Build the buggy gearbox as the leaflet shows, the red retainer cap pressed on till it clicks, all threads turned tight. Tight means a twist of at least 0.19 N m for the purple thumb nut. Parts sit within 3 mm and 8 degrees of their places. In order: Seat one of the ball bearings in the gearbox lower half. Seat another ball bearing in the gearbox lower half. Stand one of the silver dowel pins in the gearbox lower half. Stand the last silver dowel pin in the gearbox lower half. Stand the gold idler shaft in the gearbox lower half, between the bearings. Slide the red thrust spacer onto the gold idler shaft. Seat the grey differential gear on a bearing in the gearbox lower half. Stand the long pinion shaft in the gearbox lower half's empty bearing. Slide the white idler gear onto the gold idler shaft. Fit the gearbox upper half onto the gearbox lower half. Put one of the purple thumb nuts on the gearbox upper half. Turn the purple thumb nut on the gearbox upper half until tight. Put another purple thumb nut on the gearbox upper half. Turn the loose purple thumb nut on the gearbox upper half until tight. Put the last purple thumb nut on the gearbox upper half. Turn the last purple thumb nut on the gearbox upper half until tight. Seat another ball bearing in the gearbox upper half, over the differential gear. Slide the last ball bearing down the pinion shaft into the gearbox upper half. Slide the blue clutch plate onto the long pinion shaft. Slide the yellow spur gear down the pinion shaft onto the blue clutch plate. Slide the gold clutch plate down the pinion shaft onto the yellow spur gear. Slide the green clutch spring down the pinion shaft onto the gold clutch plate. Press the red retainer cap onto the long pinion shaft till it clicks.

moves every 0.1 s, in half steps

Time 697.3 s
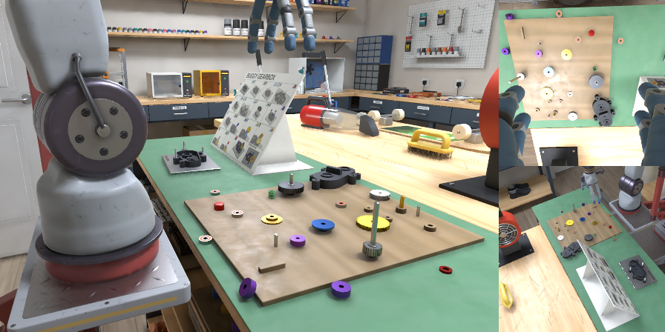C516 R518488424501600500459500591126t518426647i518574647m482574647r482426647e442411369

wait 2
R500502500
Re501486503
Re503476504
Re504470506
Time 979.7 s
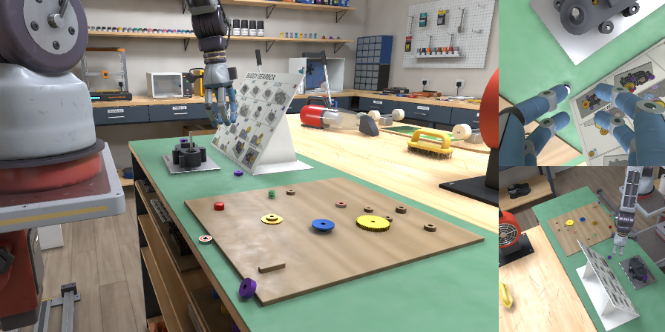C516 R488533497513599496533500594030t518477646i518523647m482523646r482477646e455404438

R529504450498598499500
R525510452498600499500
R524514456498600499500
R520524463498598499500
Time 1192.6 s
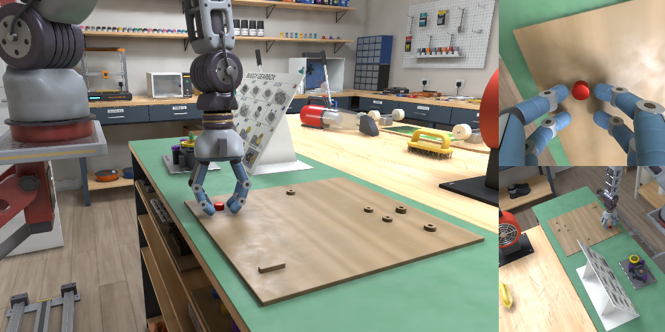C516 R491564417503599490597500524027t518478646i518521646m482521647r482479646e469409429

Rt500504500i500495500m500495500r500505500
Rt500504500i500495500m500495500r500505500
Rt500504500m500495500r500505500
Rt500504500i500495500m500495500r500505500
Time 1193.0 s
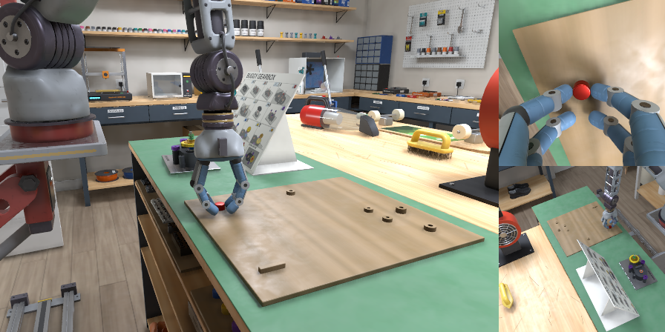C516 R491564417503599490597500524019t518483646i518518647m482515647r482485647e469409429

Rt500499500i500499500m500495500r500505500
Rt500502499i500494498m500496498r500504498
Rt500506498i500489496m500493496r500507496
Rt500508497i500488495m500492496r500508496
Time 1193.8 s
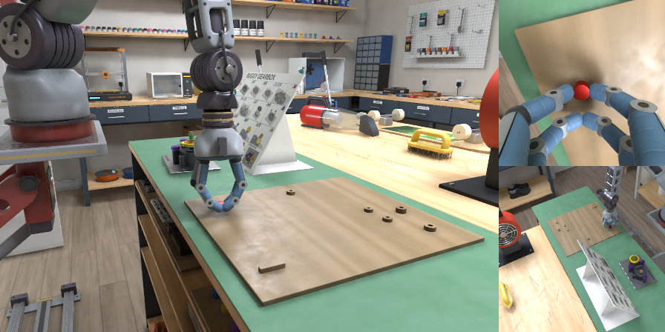C516 R491563416502599490597500524015t518484646i518516646m482506644r482494644e468408429

R500476500t500506498i500490497m500497499r500502499
R500478500t500504499i500494498m500501501r500499501
Rt500503499i500495498m500502501r500498501
hold
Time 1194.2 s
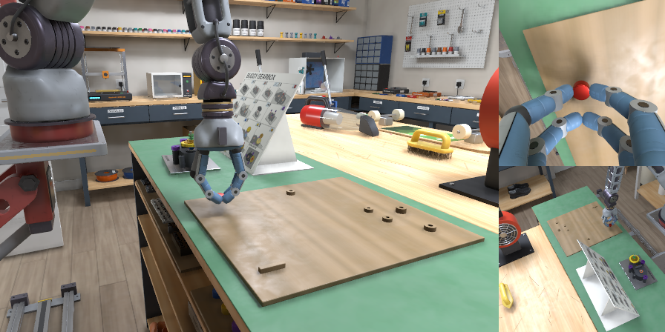C516 R491559417502599490597500524016t518484646i518516647m482507644r482492644e464405430

hold
R500478502
R499454506
R494426519
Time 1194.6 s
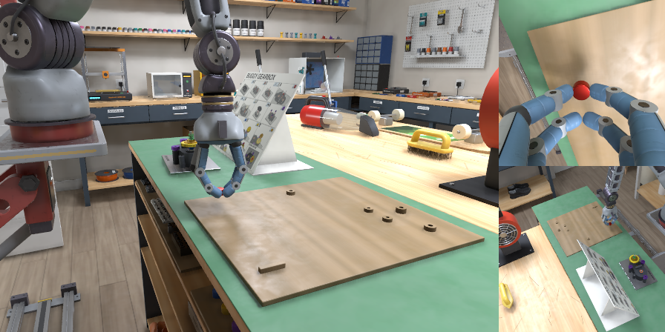C516 R491554417503599490597500524016t518484646i518516646m482508645r482492645e461402431

R489414537
R478412566t500504499m500499500
R470424591t500505498i500493498m500498499r500502499
R464444610t500506498i500492498m500497499r500503499
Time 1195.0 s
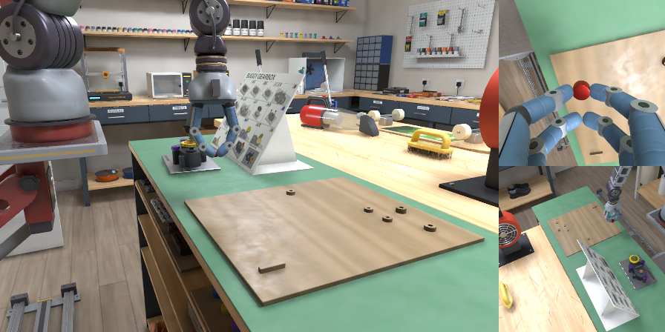C516 R487538427503599490597500524016t518484646i518516646m482508645r482492645e443390442

R461464620t500507498i500491497m500497499r500504499
R459482624502502502500t500507497i500490496m500496498r500504498
R459492626t500508497i500488496m500495498r500505498
R459500626
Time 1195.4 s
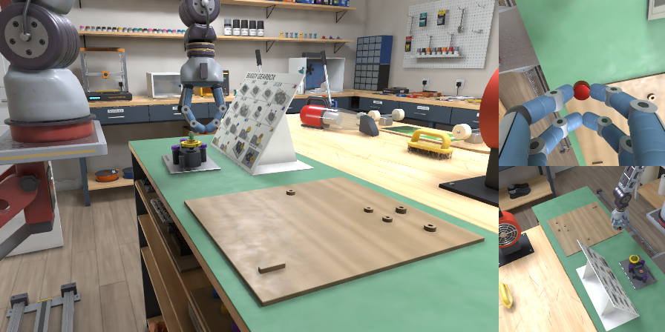C516 R478531456502599490597500524015t518484646i518516646m482507644r482494644e433385454

R459504626
R459506626
R459508626502502502500
R462512618
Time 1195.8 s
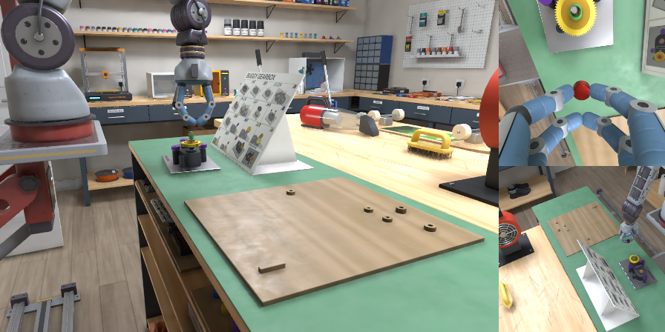C516 R470532482502599490597500523015t518485646i518516647m482506644r482494644e430386467

R469518603
R478524572
R488526543
R494518521
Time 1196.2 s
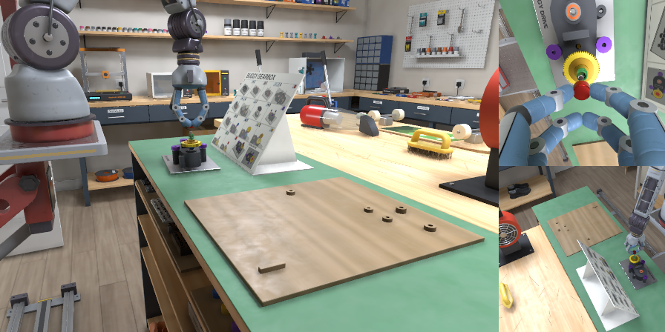C516 R465536498502599490597501523015t518485646i518516647m482506644r482494644e431389477

R499508508t500505498i500492497m500499500r500501500
Rt500503499i500495498m500502501r500498501
hold
hold
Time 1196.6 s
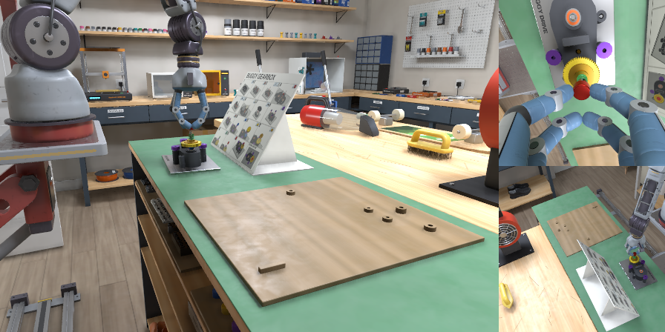C516 R464537499502600491597500523016t518484646i518516647m482508645r482493645e432389478

R500506502
R498510502
R500512502
R500510500
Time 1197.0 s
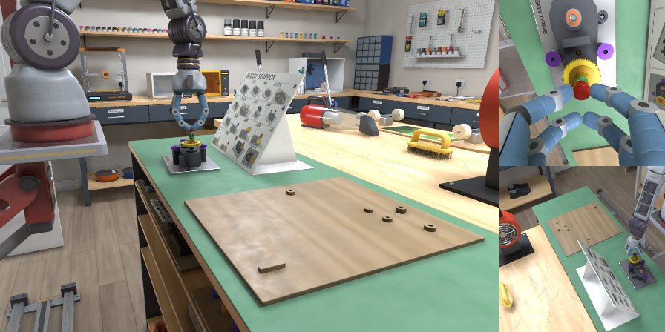C516 R464538500502600491597501523016t518484646i518516647m482508645r482492645e433390480

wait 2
R500500500
hold
R500502500t500505498i500493498m500498499r500502499
R500506500t500509497i500488496m500493497r500507497
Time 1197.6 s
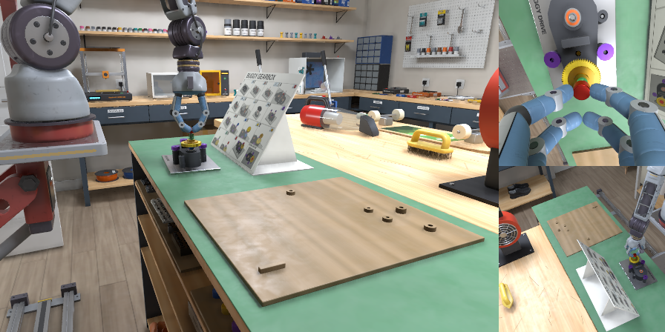C516 R464539500502600491597500523016t518484646i518516647m482508645r482492645e434391480

R500510500t500511495i500484493m500490495r500510495
R500512500
R500514500t500513495i500480492m500488494r500512494
Rt500516493i500478490m500485492r500515492
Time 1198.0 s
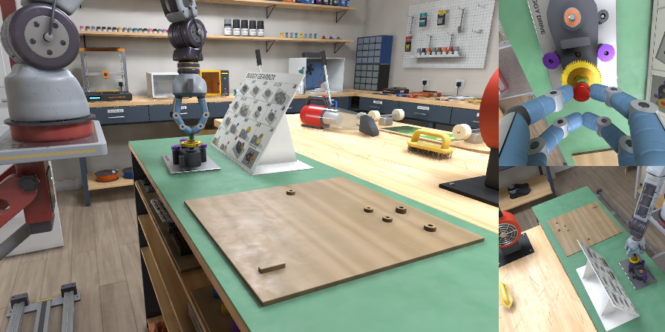C516 R464541500502600491597500523014t518485645i518515646m482506644r482494643e435392481

Rt500518492i500475489m500482490r500518490
Rt500520491i500472486m500479488r500521488
Rt500522490i500469484m500476486r500523486
Rt500523489i500467483m500475485r500525485
R500504498
R500498498
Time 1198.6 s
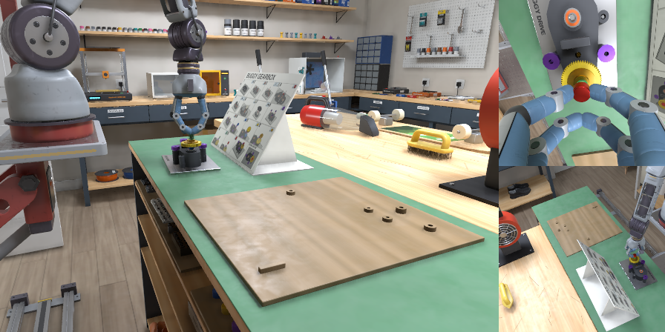C516 R464541500501600492597500523013t518485645i518515645m482505643r482495643e435391481

R500496500
R500494500
Rt500517492i500475488m500483490r500517490
R500496500t500511496i500484494m500491496r500508496
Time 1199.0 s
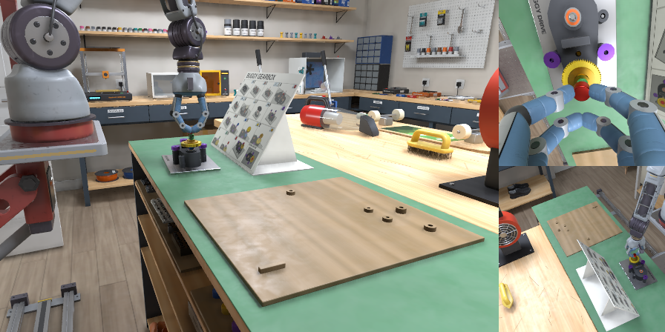C516 R464540499502600491597500523013t518485645i518515646m482505643r482495643e434391480

Ri500483494r500509496
Rt500510496i500485494m500492496r500508496
Rt500515494i500479491m500487493r500513493
R500502500t500511496i500484494m500492496r500508496
R500506500t500512495i500483493m500490495r500510495
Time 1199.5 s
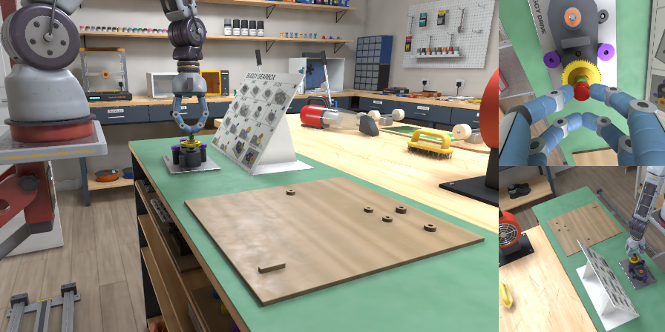C516 R464540500502600491597501523014t518485646i518515646m482506644r482494643e434391480

R500506500t500511495i500484493m500492496r500508496
hold
Rt501513494i500481492m500488494r500512494
Rt501516493i499478490m500485492r500515492
Rt500513495i500482493m500487494r500513494
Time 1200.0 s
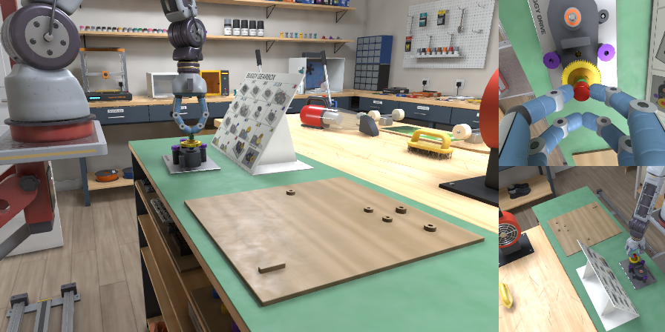C516 R464540500502600491597501523014t519485646i518515646m482505643r482494643e435391481

Rt499504498i500494498m500496498r500504498
Rt499499500i500501500m500501500r500499500
hold
Rt500499500i500501500m500501500r500499500
Rt500499500m500501500r500499500
Rt500497500i500503500m500503500r500497500
Rt500493500i500507500m500510501r500490501
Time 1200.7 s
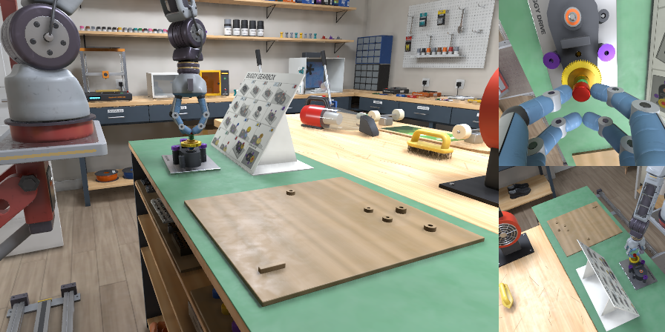C516 R464541500502600491597501523020t518482646i518518646m482508644r482492644e435391481

Rt501489500i500510500m500516502r500484502
Rt501490500i500510500m500517502r500483502
Rt500495500i500506500m500513501
Rm500507501r500493501
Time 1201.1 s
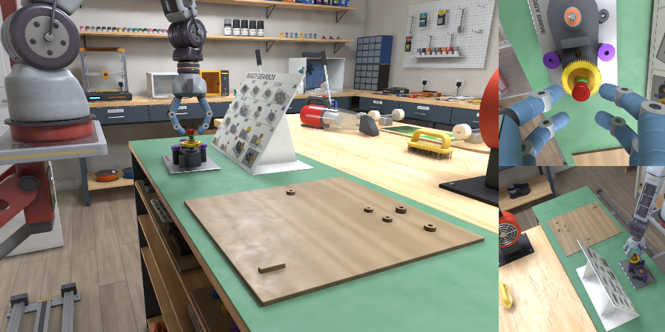C516 R464541500502600491597501523042t519471646i518528647m482525646r482475646e435391481

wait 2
Rm500501500r500499500
hold
R500496500
R500478500
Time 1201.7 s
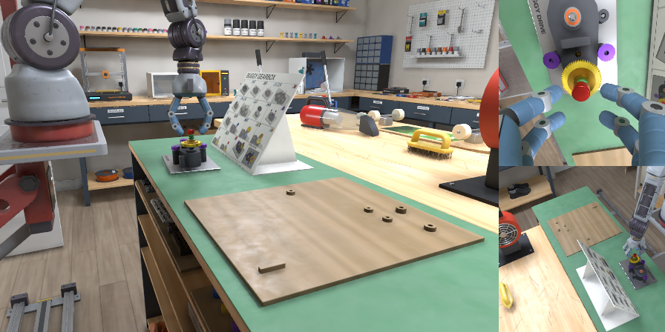C516 R464540500502600491597501523042t518471646i518529647m482529646r482471646e434391481

R502454500
R507422491
R516404478
R538410448
